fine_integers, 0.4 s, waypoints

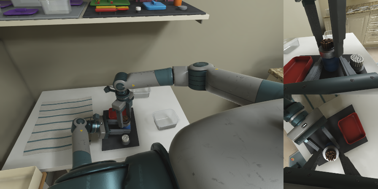R 609 143 91, 0 0 -100, 74 -67 0, 68. L 610 137 34, 8 -92 -37, -100 -9 0, 57. Camera 10 206 762, 75 -20 -63, -25 -97 1
60931,14335,9133,-28731,-12660,43,6760,61036,13712,3398,15612,-14276,10543,5672

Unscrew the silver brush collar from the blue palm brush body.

60916,14361,8834,-31233,-3300,58,6702,61049,13722,3386,15620,-14294,10553,4684
